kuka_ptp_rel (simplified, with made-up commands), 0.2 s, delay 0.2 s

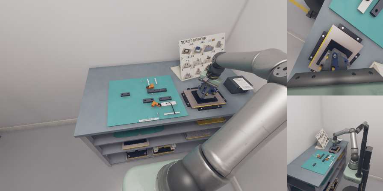R joints 69 39 47 96 -33 60 -139, 475 -317 102, 0 0 -100, 79 62 0, 15. Torso joints 531. Base. Head -9 49. Camera 10 138 660, 65 -10 -75, -15 -99 0

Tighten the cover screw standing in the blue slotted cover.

PTP_REL {A1 0.19, A2 0.13, A3 0.32, A4 0.06, A5 -0.36, A6 0.06, A7 -1.70}
GRIP(0.0)
